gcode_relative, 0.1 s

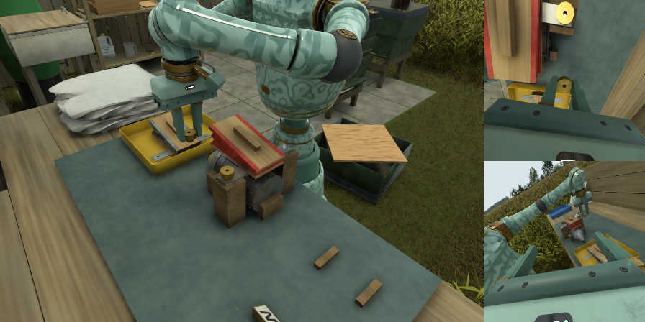R 402 -58 1237, 5 98 -21, 99 -7 -13, 110. L 551 375 1073, 2 -1 -100, 99 15 1, 26. Base. Camera 683 891 1397, -35 -71 -61, -90 44 0

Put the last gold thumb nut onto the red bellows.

T2 G91 G1 X-16.7 Y5.6 Z10.4 A0.0 B0.0 C7.5 S16.3
